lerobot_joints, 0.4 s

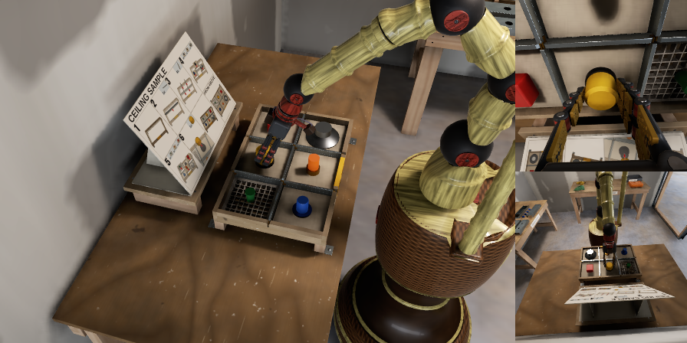R joints -3 -11 48 98 -2 25 5, 573 24 933, 33 0 -94, -1 100 0, 52. Torso joints 160. Base. Camera 281 985 1978, 21 -63 -75, -96 -29 -2
{"j1.pos": -3.0, "j2.pos": -10.7, "j3.pos": 48.4, "j4.pos": 97.9, "j5.pos": -2.3, "j6.pos": 24.7, "j7.pos": 4.5, "grip.pos": 39, "t1.pos": 160.3, "forward.pos": 0.0, "left.pos": 0.0, "turn_left.pos": 0.0}

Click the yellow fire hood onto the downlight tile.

{"j1.pos": -3.0, "j2.pos": -10.7, "j3.pos": 48.4, "j4.pos": 97.9, "j5.pos": -2.5, "j6.pos": 24.8, "j7.pos": 4.7, "grip.pos": 55, "t1.pos": 160.4, "forward.pos": -0.1, "left.pos": 0.2, "turn_left.pos": 0.0}
